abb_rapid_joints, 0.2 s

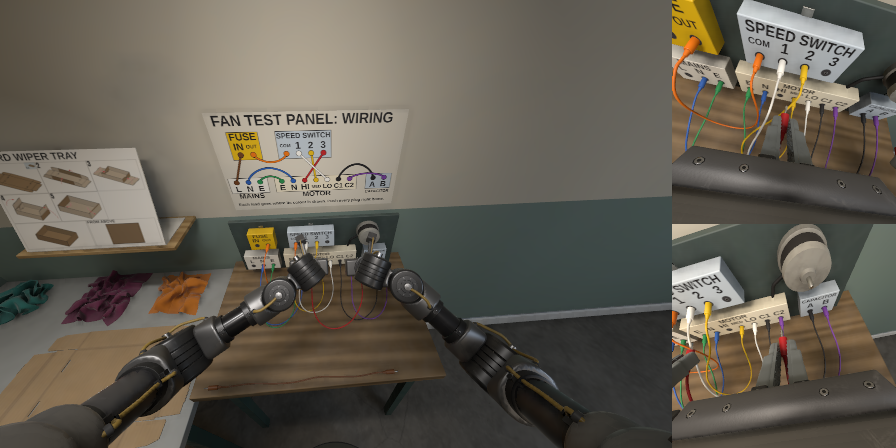R joints 34 13 -46 100 -20 -80 -117, 623 -77 1060, 71 6 -71, 8 -100 0, 11. L joints 37 13 -57 96 7 -83 -126, 630 85 1046, 70 6 -71, 8 -100 0, 10. Torso joints 936. Base. Head 0 40. Camera 134 0 1642, 77 0 -64, 0 -100 0
T_ROB_R: MoveAbsJ [34.0,13.1,-45.6,99.9,-19.7,-80.0,-116.5], vmax, fine, tool0;
T_ROB_R: g_MoveTo 10.6;
T_ROB_L: MoveAbsJ [37.2,13.5,-57.5,96.0,7.2,-83.4,-125.7], vmax, fine, tool0;
T_ROB_L: g_MoveTo 10.1;
Set_torso [936.4];
Set_base [0.0,0.0,0.0];
Set_head [0.0,40.0];

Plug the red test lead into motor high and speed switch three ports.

T_ROB_R: MoveAbsJ [34.4,12.9,-45.6,98.9,-19.7,-79.4,-116.6], vmax, fine, tool0;
T_ROB_R: g_MoveTo 0.0;
T_ROB_L: MoveAbsJ [37.2,11.9,-56.7,86.4,6.0,-74.9,-125.3], vmax, fine, tool0;
T_ROB_L: g_MoveTo 0.0;
Set_base [-0.1,0.0,0.0];
